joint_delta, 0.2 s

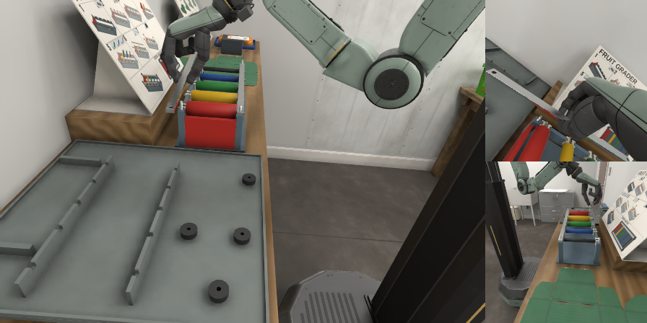R joints 29 11 110 19 -80 -24, 608 -187 1034, 14 -1 -99, 99 -1 14, 10, tips 19 41 148, 31 70 150, 8 71 149, -14 52 67. Torso joints 781. Base. Camera 485 516 1268, -4 -83 -55, -100 0 8

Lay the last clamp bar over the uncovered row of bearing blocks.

R562534445535501442490t503526490i498488496m499489495r500499501 B500500500
